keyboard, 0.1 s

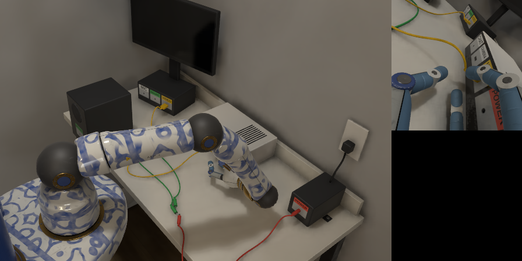R 115 952 1076, -51 23 83, 82 -17 55, 32, tips 0 -23 147, 19 11 146, -24 14 147. Base. Camera 1000, 3 61 79, 100 -4 0

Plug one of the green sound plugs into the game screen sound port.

> r1 s2 k3 l2 x3
